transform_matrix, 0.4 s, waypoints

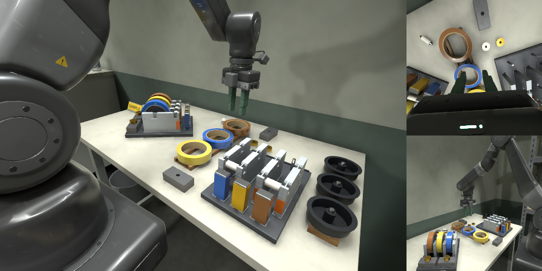R 561 -74 127, 0 0 -100, -37 -93 0, 37. Base. Camera 21 -290 331, 75 47 -46, 54 -84 1
matrix: 0.927 -0.375 -0.002 0.561 -0.375 -0.927 -0.001 -0.074 -0.001 0.002 -1.000 0.127; gripper: 0.037
base: 0.000 0.000 0.000

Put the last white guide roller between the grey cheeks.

matrix: 0.997 0.073 0.002 0.640 0.073 -0.997 0.006 -0.011 0.003 -0.005 -1.000 0.115
